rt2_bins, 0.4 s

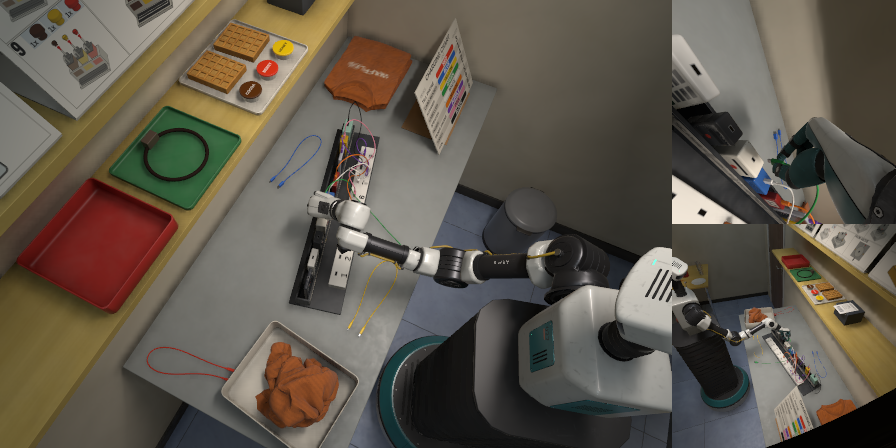R 605 -406 156, 3 -55 -83, 100 1 3, 0, tips 16 37 125, 16 54 126, 7 45 63, -10 43 56, -22 42 51. Base. Camera 470 241 1352, 6 -45 -89, -98 -17 2

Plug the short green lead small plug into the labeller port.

0 127 127 129 128 128 128 255 128 128 128 128 128 128 128 127 129 128 127 130 128 127 129 128 128 128
